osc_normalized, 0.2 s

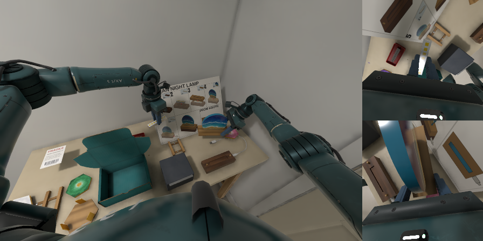R 607 -141 76, -8 52 -85, 99 16 0, 56. L 511 177 194, 0 -1 -100, -64 -77 0, 17. Base. Head 8 44. Camera 111 12 597, 71 10 -70, 14 -99 0

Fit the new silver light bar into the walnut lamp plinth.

[0.000, 0.000, 0.000, 0.000, 0.000, 0.000, 0.27, -0.009, -0.296, -0.051, 0.004, 0.004, -0.111, 1.00, 0.000, 0.000, 0.000, 0.000, 0.000]
